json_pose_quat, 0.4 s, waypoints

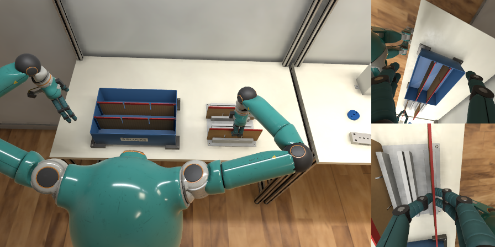R 351 -427 93, -9 0 -100, -100 0 9, 0, tips 0 -7 145, 12 7 146, -12 7 146. L 360 259 260, 7 -20 -98, 94 34 0, 126, tips 0 75 145, 12 -74 147, -12 -74 147. Base. Camera -249 -167 1150, 51 -3 -86, 1 -100 4
{"right": {"position": [0.351, -0.427, 0.093], "rotation": [0.032, 0.706, -0.707, -0.031], "gripper": 0.000, "thumb": [0.000, -0.007, 0.145], "index": [0.012, 0.007, 0.146], "middle": [-0.012, 0.007, 0.146]}, "left": {"position": [0.360, 0.259, 0.260], "rotation": [0.087, 0.570, 0.815, -0.061], "gripper": 0.126, "thumb": [0.000, 0.075, 0.145], "index": [0.012, -0.074, 0.147], "middle": [-0.012, -0.074, 0.147]}, "base": [0.000, 0.000, 0.000]}

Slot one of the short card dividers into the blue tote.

{"right": {"position": [0.351, -0.421, 0.220], "rotation": [0.032, 0.712, -0.701, -0.031], "thumb": [0.000, 0.016, 0.131], "index": [0.012, -0.011, 0.137], "middle": [-0.012, -0.010, 0.137]}}
